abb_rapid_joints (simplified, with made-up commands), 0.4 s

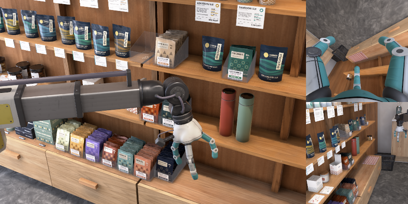R joints -37 133 145 -11 -77 -73, 698 426 221, 29 -1 -96, -34 93 -11, 115, tips 0 -66 147, 57 33 147, -57 33 147. Torso joints 641. Camera 1047 -436 955, -43 76 -49, 88 48 -3
MoveAbsJ [-36.6,132.6,145.4,-10.8,-76.8,-73.1], v10, fine, tool0;
g_MoveTo 115.2;
Set_thumb [0.0,-66.0,147.0];
Set_index [56.7,32.6,147.0];
Set_middle [-56.7,32.7,147.0];
Set_torso [641.3];

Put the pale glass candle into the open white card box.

MoveAbsJ [-48.2,83.1,95.4,-22.0,-62.9,-85.1], v500, fine, tool0;
g_MoveTo 105.5;
Set_thumb [0.0,-67.2,147.0];
Set_index [55.4,31.8,146.0];
Set_middle [-54.4,31.8,147.0];
